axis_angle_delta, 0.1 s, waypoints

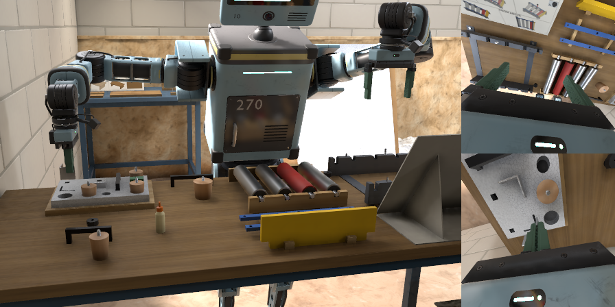R 317 -637 962, 0 1 -100, 100 -3 0, 2. L 499 244 1185, 0 1 -100, 0 -100 -1, 110. Base. Camera 1656 -442 1363, -94 20 -27, 20 98 1

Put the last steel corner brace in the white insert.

right position: -1.0 -0.7 -1.4; rotation: -0.12 0.03 -0.99 1.8; gripper: 0.0
left position: 0.1 0.1 0.0; rotation: -0.93 -0.35 0.13 0.5
base: 0.0 0.0 0.0
